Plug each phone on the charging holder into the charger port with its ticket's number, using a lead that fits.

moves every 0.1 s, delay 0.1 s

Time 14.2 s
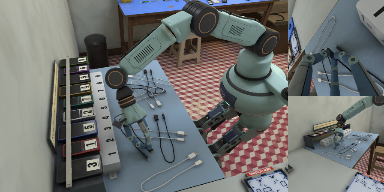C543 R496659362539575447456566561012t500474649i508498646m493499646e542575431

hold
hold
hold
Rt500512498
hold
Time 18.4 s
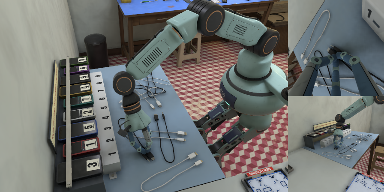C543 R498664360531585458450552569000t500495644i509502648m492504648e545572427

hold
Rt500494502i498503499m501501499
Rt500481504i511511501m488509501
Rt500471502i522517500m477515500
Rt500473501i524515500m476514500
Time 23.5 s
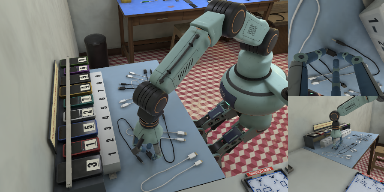C543 R498662359497600505442494581026t500462646i510506647m489506647e557568413

R501504499
R500503499
Rt500501501
Rt500502501
hold
Rt500501500i495497498m505497498
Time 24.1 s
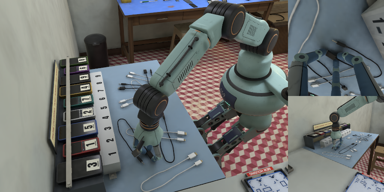C543 R498664359497600505442495581025t500463647i510506647m489506647e557569413

Ri495497499
Rt500499499m505497498
Ri493497498m507496498
R500501500t500499499i492496497m507497498
Ri491496495m508497497
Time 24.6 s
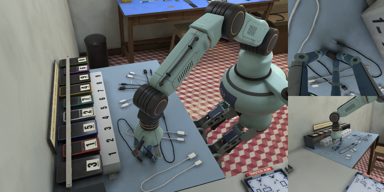C543 R498664359497600505442495581022t500462646i508504647m491505647e557569413

Rt500501500i489496494m510497496
Rt500503500i489497494m512497494
Rt500504501i488498494m512498494
hold
hold
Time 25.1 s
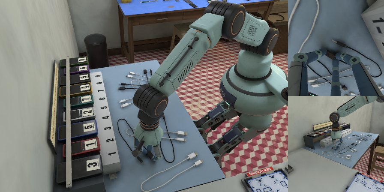C543 R498664359497600505442495581020t500463646i508503647m492503647e557569413

Rt500499500i496500498m505499497
Rt500498500i495501497m506500497
Rt500498499i493501497m508500496
Ri491501496m510499495
Ri488500495m512498494
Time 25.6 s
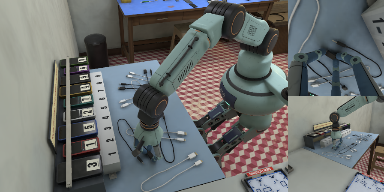C543 R498664359497600505442495581022t500462646i508504646m492504647e557569413

Rt500500501i493500497m507499497
R499499501497500498500t500503501i500501500m501500500
R499496503492500495500m501500500
R498494504487500492500t500505500m501500500
R497493504485500490500t500505500
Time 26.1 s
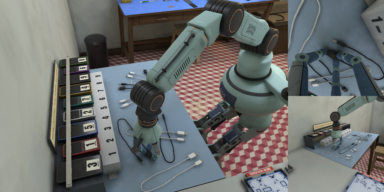C543 R498663359502600497442504581022t500464647i509505647m491505647e556567415

R496494504485500489500t500505500
R497495503484500489500t500505500
R497496503484500489500t500505500
R498497504485500489500t500505500
R498499503485501489500t500505500
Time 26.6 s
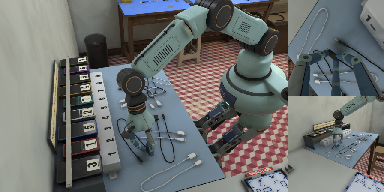C543 R498660360522593469446538575017t500472647i509505647m491505647e550567423

R498500503484501490500t500505500
R498500503485500490500t500505500
R498499502487500491500t500505500
R498500501491500494500t500505500
Rt500505500
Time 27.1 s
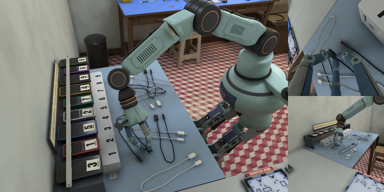C543 R497659361537576448455564562012t500479647i509505647m491505648e543573430

Rt500506500
Rt500506500
Rt500506500
Rt500506500
Rt500504498i494496497m507496496
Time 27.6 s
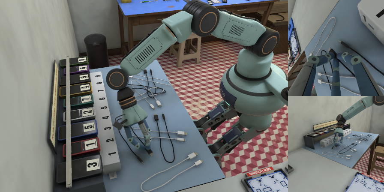C543 R497659361538575446456566561007t500487647i509506647m491505648e542574430

Rt500504499i492495496m509494495
Rt500504499
Ri492497496m508497496
Rt500505498
Rt500506497
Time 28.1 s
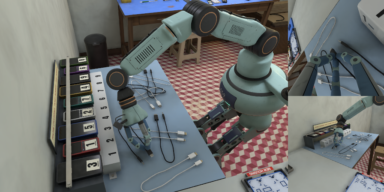C543 R497659361538575446456566561003t500490647i509504647m492504647e542574430

Rt500506496
hold
hold
hold
hold
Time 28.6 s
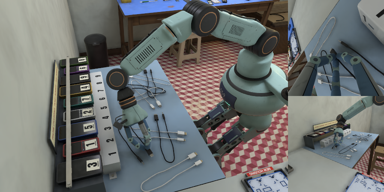C543 R497659361538575446456566561002t500491646i509505647m492504647e542574430

Rt500502499i495497497m506497497
Rt500508496i487493492m514492492
Rt500514492i479489486m521488485
Rt500515491i478488484m522487483
Ri477488484
hold
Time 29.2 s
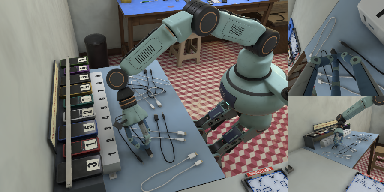C543 R497659361538575446456566561000t500494644i509504647m492504647e542574430

Rt500512493
hold
hold
hold
R500494499503510501500
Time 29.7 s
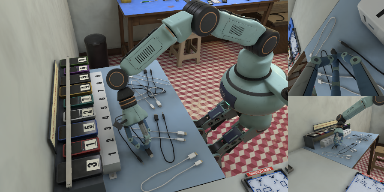C543 R497659361538575446456566561000t500495644i509504647m492504647e542574430

R500488499506521501500
R501486499507529502500
R501489498506533503500
R501492497505535503500
R501494497504536504500
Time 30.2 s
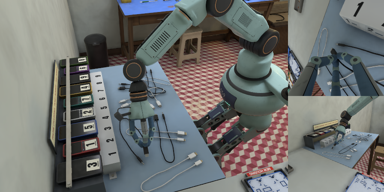C543 R496654359510581442487559580000t500495644i509504647m492504647e551558433

R501496496502536505500
R501498497500535505500
R500500496498535506500
R499501497497533507500
R499502498497526506500
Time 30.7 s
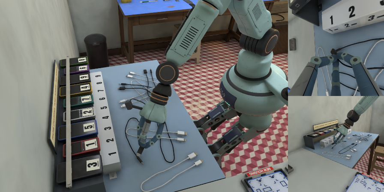C543 R495653357466580450535560572000t500495644i509504647m492504647e564545432

R498502497496518505500
R498503497496514505500
R499503498495513505500
R499503497494515506500
R496506496491521509500
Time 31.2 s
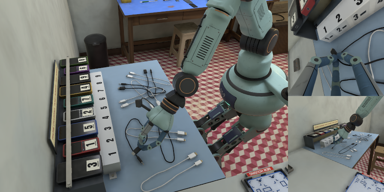C543 R494654356444572458550569552000t500495644i509504647m492504647e568545427

R494510495488526511500
R492512494487524512500
R491511494489519512500
R494507497494511507500
hold
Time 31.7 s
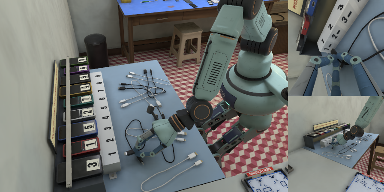C543 R490659354419552472549586516000t500495644i509504647m492504647e567554415

hold
hold
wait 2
R499500500
R499501500
hold
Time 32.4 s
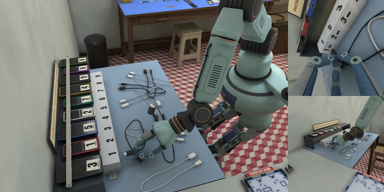C543 R489658354418551473549586515000t500495644i509504647m492504647e567556414

hold
hold
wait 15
R496499498500503504500
R493498497501506507500
R494499497501505505500
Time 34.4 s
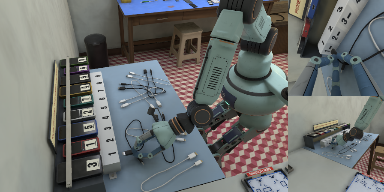C543 R488658354416548475546588514000t500495644i509504647m492504647e567557413

R496501497
R497502498
R497502498
R497502497
R497502497
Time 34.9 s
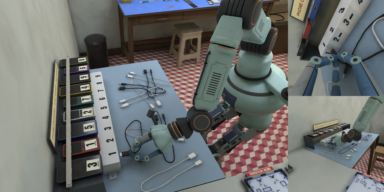C543 R486659352414546478544589513000t500495644i509504647m492504647e566560410

hold
R499499500
R500499501
hold
hold
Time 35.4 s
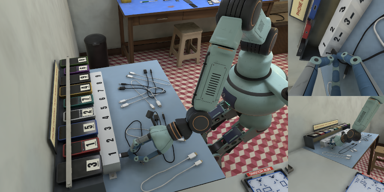C543 R485659352414546478544589513000t500495644i509504647m492504647e566561410

hold
R498500499t500518488i469483473m531483473
R496500499t500521485i465481468m534481468
R494499499i465481467m535480467
R493499499t500521485i464480467
R493499498m535480466
